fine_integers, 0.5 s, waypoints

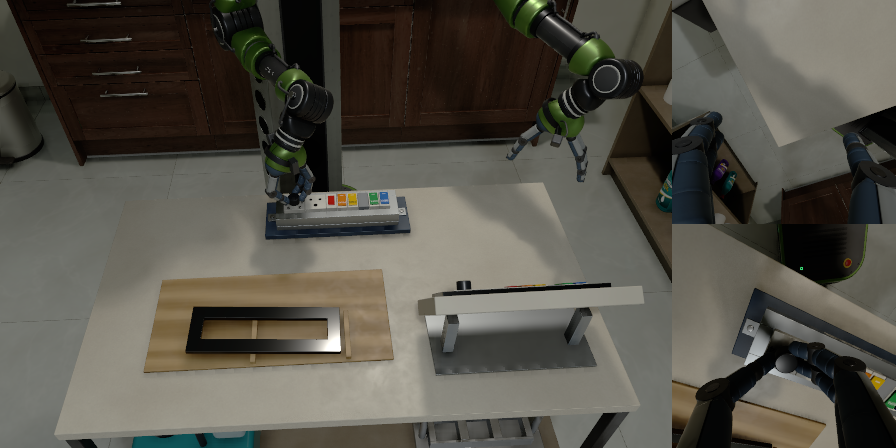R 360 -293 883, 0 5 -100, 2 100 5, 15, tips 0 -16 144, 12 14 146, -12 18 147. L 657 171 958, 0 0 -100, -86 -51 0, 126, tips 0 75 145, 12 -74 147, -12 -74 147. Base. Camera 1206 -717 1762, -59 37 -72, 55 83 -2
36028,-29294,88278,-309,-31394,-854,1498,0,-1632,14445,1152,1370,14583,-1152,1782,14665,65688,17118,95787,-27275,15568,8,12610,0,7518,14543,1151,-7409,14653,-1152,-7409,14653,0,0,0

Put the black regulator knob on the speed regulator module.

36008,-29279,89393,-307,-31391,-851,2342,0,-2097,14504,1152,1867,14606,-1152,2271,14693,65711,17117,95772,-27280,15571,16,12610,0,7520,14542,1151,-7410,14652,-1151,-7410,14652,-5,-5,1
